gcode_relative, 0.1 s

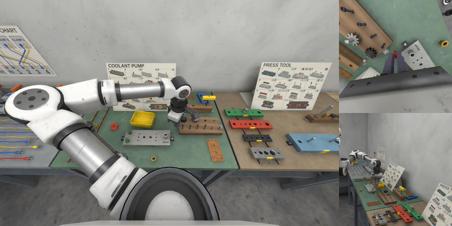R 585 -39 108, 1 -1 -100, -88 48 -2, 10. Base. Head 0 49. Camera 248 0 575, 66 0 -75, 0 -100 0

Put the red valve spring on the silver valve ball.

G91 G1 X-7.4 Y15.7 Z-4.7 A0.2 B0.1 C0.2 S0.1
